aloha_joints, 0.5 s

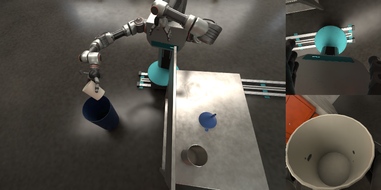R joints 83 47 -58 72 -106 42 -44, 828 -299 627, 89 31 -33, 2 -75 -66, 75, tips 0 -49 144, 23 41 147, 0 43 147, -23 45 146. L joints 129 10 -75 98 -48 102 8, 270 -13 699, 0 0 -100, 0 -100 0, 126, tips 0 76 145, 23 -74 147, 0 -74 147, -23 -74 147. Torso joints 422. Base. Camera 1086 197 1368, -41 -21 -89, -35 94 -6
[2.254, 0.176, -1.317, 1.704, -0.833, 1.789, 0.132, 1.00, 0.000, 0.076, 0.145, 0.023, -0.074, 0.147, 0.000, -0.074, 0.147, -0.023, -0.074, 0.147, 1.450, 0.813, -1.021, 1.252, -1.852, 0.741, -0.762, 0.60, 0.000, -0.049, 0.144, 0.023, 0.041, 0.147, 0.000, 0.043, 0.147, -0.023, 0.045, 0.146, 0.422, 0.000, 0.000, 0.000]

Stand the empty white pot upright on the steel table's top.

[2.255, 0.176, -1.317, 1.704, -0.833, 1.788, 0.133, 1.00, 0.000, 0.076, 0.145, 0.023, -0.074, 0.147, 0.000, -0.074, 0.147, -0.023, -0.074, 0.147, 1.698, 0.748, -1.086, 1.272, -1.809, 1.067, -1.233, 0.48, 0.000, -0.033, 0.144, 0.023, 0.030, 0.146, 0.000, 0.032, 0.146, -0.023, 0.033, 0.146, 0.422, 0.000, 0.000, 0.000]
